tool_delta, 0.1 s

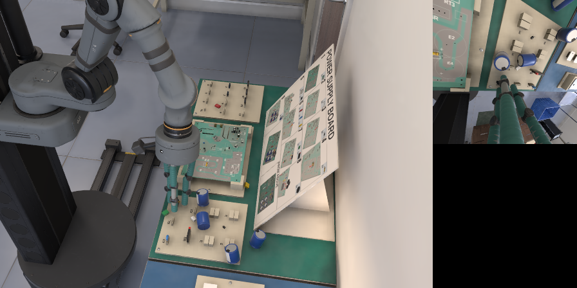R -96 942 686, -6 96 -26, 76 -13 -64, 26. Base. Camera 1775, 0 73 68, 100 0 0

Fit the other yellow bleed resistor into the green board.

R500500498500500500498 B500500500
